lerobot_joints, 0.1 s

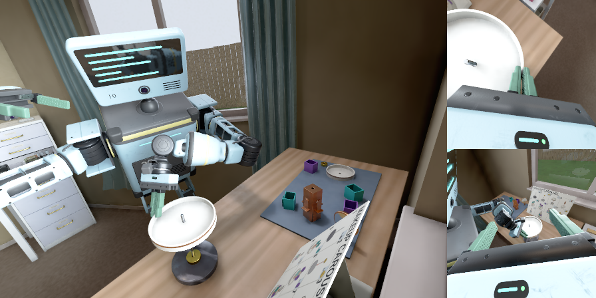R joints 103 64 0 121 -59 85 8, 342 -266 546, 48 81 -34, 87 -49 6, 110. L joints 104 5 -73 116 -126 90 51, 413 -119 192, 36 -42 -83, -77 -63 -1, 5. Torso joints 375. Base. Camera 965 -141 589, -81 42 -40, 51 85 -14
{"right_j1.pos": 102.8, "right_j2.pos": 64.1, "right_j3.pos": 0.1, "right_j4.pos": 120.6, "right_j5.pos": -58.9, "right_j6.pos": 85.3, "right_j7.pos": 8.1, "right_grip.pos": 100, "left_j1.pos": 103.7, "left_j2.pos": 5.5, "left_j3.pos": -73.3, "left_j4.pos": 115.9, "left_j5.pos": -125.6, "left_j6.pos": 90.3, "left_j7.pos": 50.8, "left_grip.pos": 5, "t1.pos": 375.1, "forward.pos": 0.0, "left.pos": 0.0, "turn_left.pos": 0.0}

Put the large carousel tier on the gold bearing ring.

{"right_j1.pos": 102.7, "right_j2.pos": 64.2, "right_j3.pos": 0.2, "right_j4.pos": 120.7, "right_j5.pos": -58.8, "right_j6.pos": 85.3, "right_j7.pos": 8.1, "right_grip.pos": 100, "left_j1.pos": 103.9, "left_j2.pos": 5.2, "left_j3.pos": -74.0, "left_j4.pos": 116.1, "left_j5.pos": -126.2, "left_j6.pos": 90.9, "left_j7.pos": 50.9, "left_grip.pos": 4, "t1.pos": 375.2, "forward.pos": -0.2, "left.pos": 0.0, "turn_left.pos": 0.0}
